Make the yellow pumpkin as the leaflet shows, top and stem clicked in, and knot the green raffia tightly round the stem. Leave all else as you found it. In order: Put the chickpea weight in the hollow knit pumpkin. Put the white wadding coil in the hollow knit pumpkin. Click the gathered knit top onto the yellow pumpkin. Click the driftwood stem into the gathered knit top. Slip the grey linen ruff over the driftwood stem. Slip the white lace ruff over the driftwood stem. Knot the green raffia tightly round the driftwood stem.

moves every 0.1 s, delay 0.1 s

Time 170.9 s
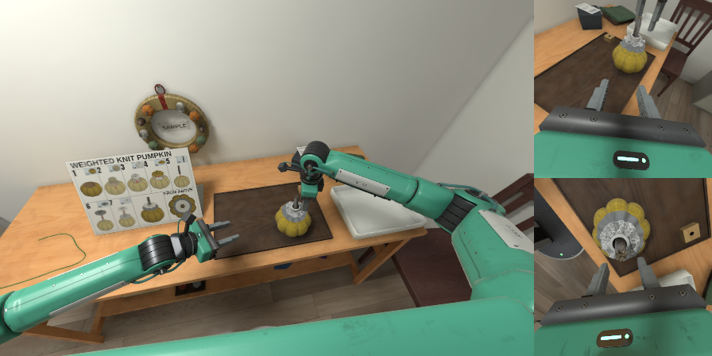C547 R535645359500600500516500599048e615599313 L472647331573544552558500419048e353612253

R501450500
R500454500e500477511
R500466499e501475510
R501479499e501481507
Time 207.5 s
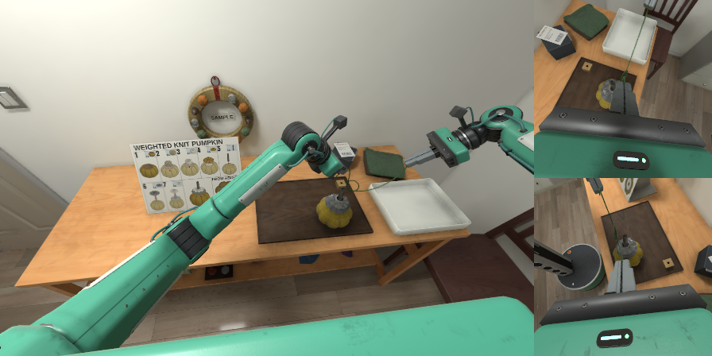C547 R607608365426567505507500600001e653576269 L557609359571567521528500404001e447619307

R496511499 L498512499
R494518499 L497519500e500509493
R493520501 L496521503e500510492
R492517507 L495518509
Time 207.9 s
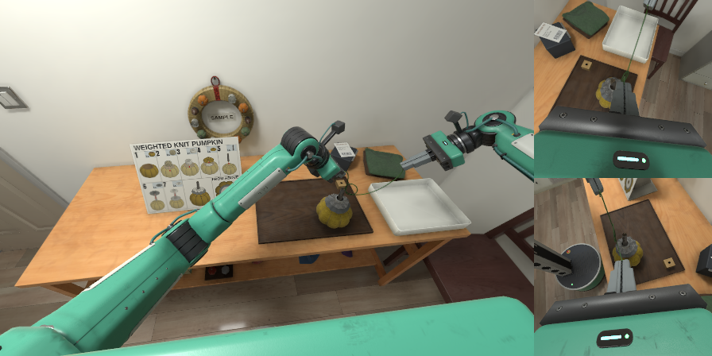C547 R606612365426567505507500600001e652577269 L557614359571567521527501404001e446621305

R492511514 L495510516
R491506519 L495505521
R492504521 L496503523
R492503521 L496503523500500500500
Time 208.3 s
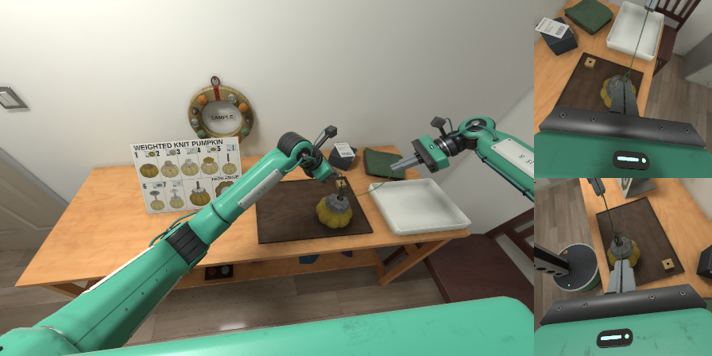C547 R602619372426567505507500600001e648585277 L555620367571567521528500404001e446621306

R493503521 L496505523
R493506521 L496507522
R493508520 L496509521
R493508516 L496508517
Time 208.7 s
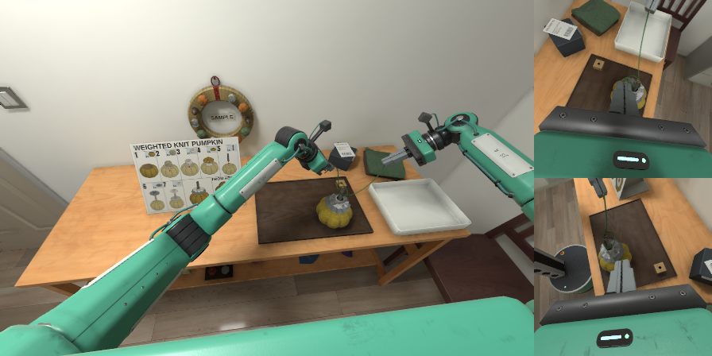C547 R600621382426567505507500600001e642590287 L554624378571567520527500404001e448617308

R495505511 L497506512
R497502505 L498503505
hold
hold
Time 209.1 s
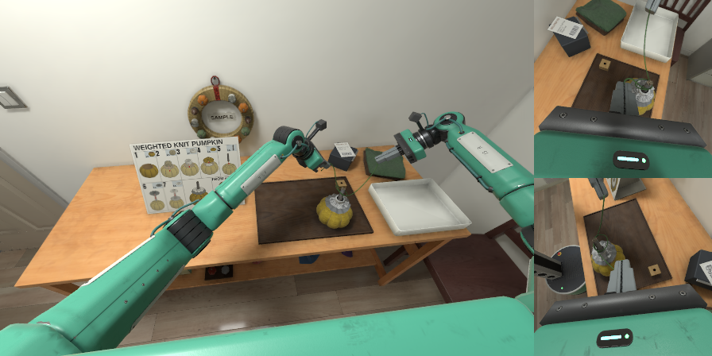C547 R599624386426567505507500600001e639591290 L553626382571567520527500404001e448616309

hold
L499499499
hold
R500499500
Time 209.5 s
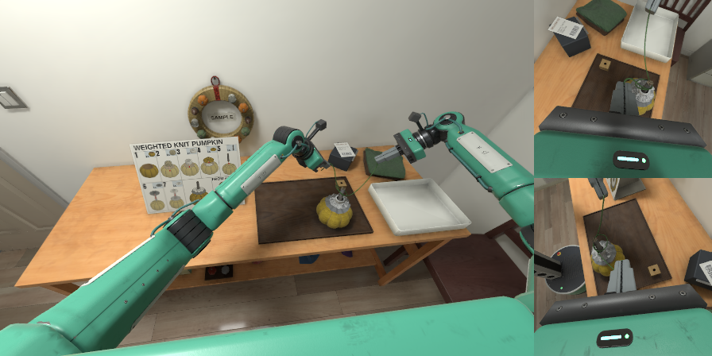C547 R599624386426567505507500600001e639591290 L553626382571567521528500404001e448616309

hold
hold
hold
R501504499 L495505500
R503511500 L490513501e500506496
